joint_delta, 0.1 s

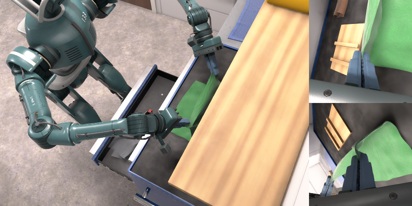R joints 99 37 -94 70 118 -50 60, 657 -122 488, 42 62 -66, -37 -55 -75, 2. L joints 94 37 -84 79 91 -47 -60, 663 109 500, 59 -52 -62, -73 0 -69, 2. Torso joints 359. Base. Camera 886 -516 1417, -34 38 -86, 86 49 -12

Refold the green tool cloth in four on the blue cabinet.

R508516494540482487491498 L499520496544486494533499 B500500500
